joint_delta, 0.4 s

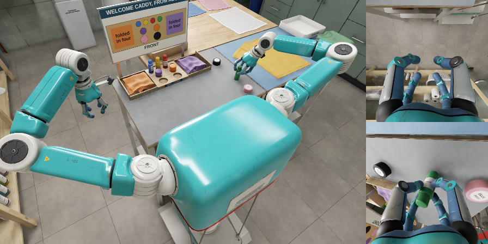R joints 94 112 -91 119 109 -58 -112, 414 -436 60, 34 23 -91, -69 72 -8, 24, tips 0 -19 124, 21 0 124, 0 19 124, -20 0 123. L joints 90 78 -55 107 -70 107 -82, 420 317 158, -1 -1 -100, -72 -70 1, 40, tips 0 27 123, 27 0 123, 0 -27 123, -27 0 123. Torso joints 324. Base. Camera -200 326 747, 52 -35 -78, -53 -85 2

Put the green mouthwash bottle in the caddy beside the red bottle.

R514500520493513469504483t500512494i483500491m500483492r516500492 L500500500500500500500501t500501500i501500501m500500500r500500500
